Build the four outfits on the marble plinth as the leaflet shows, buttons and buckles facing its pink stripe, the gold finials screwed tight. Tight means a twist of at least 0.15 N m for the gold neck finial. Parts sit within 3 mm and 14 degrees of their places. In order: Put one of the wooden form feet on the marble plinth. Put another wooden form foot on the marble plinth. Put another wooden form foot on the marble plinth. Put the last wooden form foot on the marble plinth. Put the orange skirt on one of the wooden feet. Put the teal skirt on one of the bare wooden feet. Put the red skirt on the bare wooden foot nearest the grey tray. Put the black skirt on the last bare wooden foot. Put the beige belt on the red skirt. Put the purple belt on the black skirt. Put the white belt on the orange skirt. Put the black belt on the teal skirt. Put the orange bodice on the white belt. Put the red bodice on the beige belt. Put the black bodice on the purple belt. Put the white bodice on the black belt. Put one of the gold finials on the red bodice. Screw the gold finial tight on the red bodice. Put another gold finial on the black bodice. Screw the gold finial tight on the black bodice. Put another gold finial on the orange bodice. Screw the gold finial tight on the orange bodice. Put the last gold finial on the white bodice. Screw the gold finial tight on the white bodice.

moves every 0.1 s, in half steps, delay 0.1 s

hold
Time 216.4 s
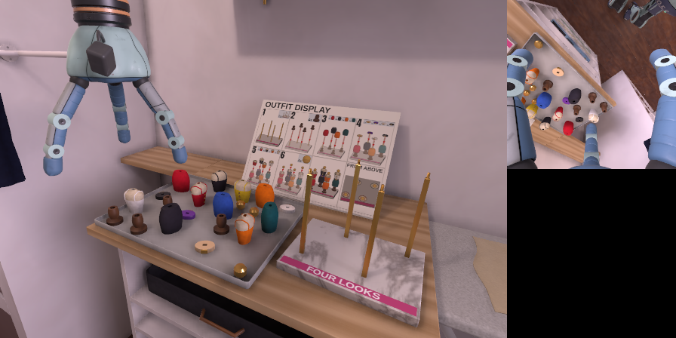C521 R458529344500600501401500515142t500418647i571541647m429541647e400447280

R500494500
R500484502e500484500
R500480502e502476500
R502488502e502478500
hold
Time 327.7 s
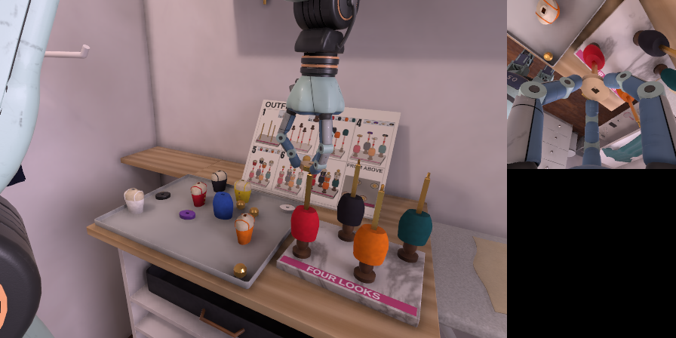C521 R528542372500600500597500474031t500479646i522513646m480512646e466450318

R500512500
R500510500
R500510500
R500510500
R500508500
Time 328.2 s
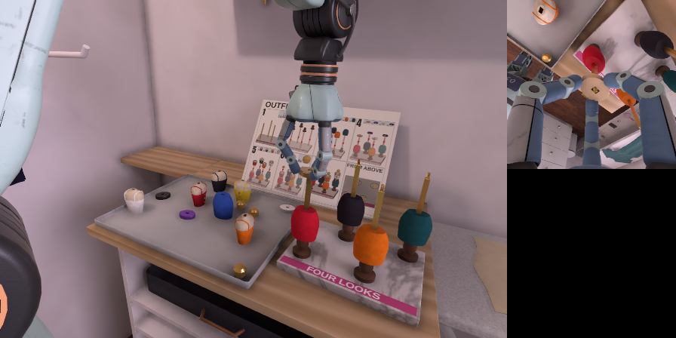C521 R528545372500600500597500474031t500478646i522513646m480512646e466450319

hold
Ri487494494m511495495
hold
R500502500
R500520500
R500544500
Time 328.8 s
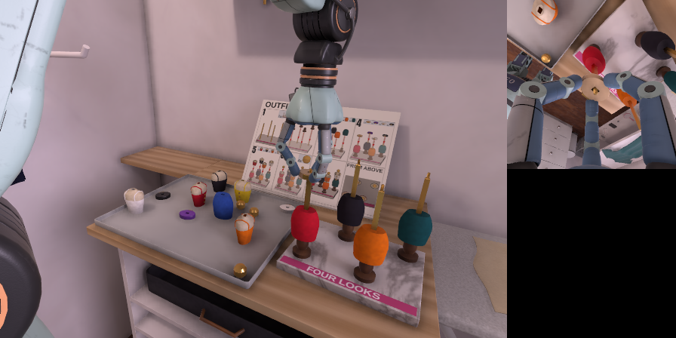C521 R528546372500600500597500474031t500478646i522513646m480512646e467451319

R500560500t500508497i486493494m512495495
R500564500
R500552500
R500534500t500507497i488494495m511496496
R498516498t500503499i495498499m504498499
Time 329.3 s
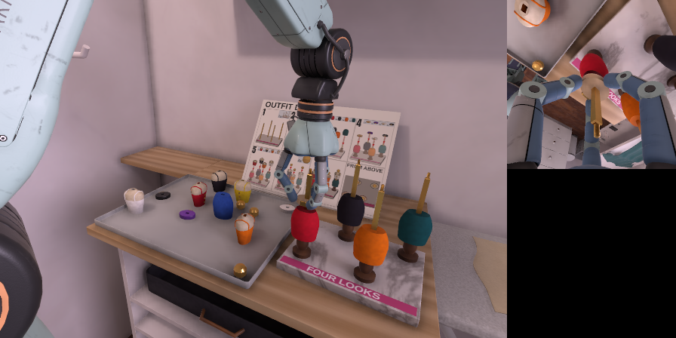C521 R528561373500600500597500474031t500478646i522513646m480512646e471453324

Rt500499500i501500500m499500500
R500500500t500497500i502501500m497501500
Rt500495500i504502500m496502500
Rt500490500i507504500m493504500
Rt500492500i505503500
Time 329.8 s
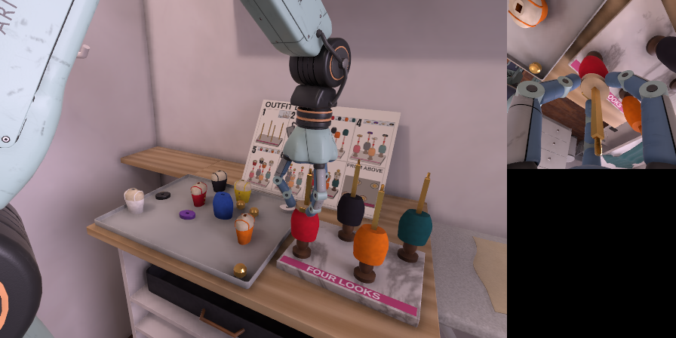C521 R528563372500600500597500474037t500475646i524514646m478513646e472454324

Ri502501500m496502500
hold
hold
R490484505t500499500m499501500
R475470515
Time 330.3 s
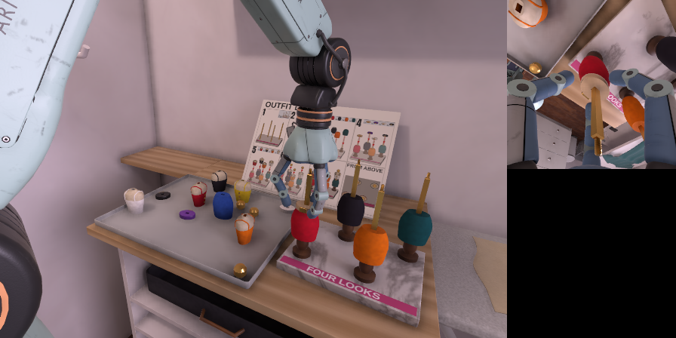C521 R528563372500600500597500474049t500467646i529516646m472516647e472454324

R450468529500504500500
R427472544500510500500
R415482553500514500500
R411492553500516500500
R411498553500516500500
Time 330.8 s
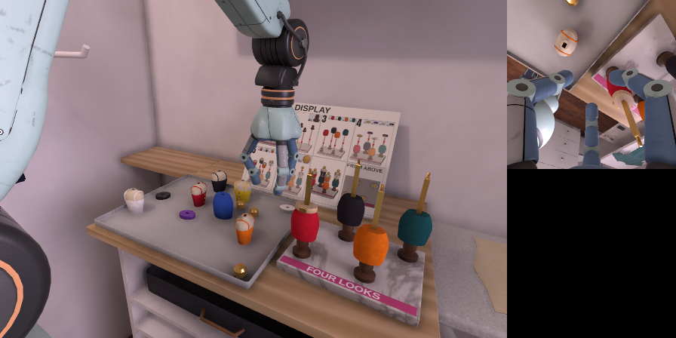C521 R510556383500600500594500467051t500467646i529516646m471517647e463451323

R411504553500516500500
R411510553500518502500
R411514555502518502500
R413518555502518502500
R415522553502516500500
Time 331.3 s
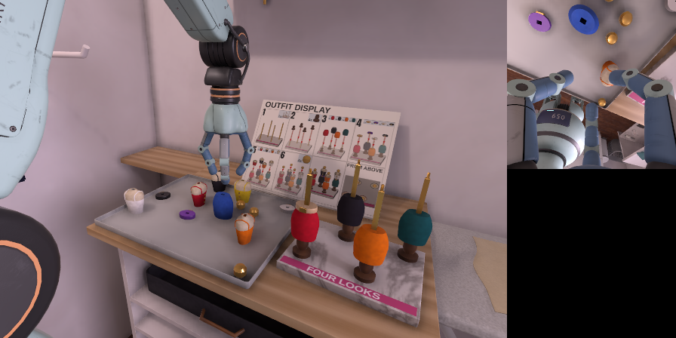C521 R486558398501600500588499452051t500467646i529516646m471517647e457451327

R415530551502516500500
R417536549500516502500
R427542544500512502500
R442548537
R467544520502502502500
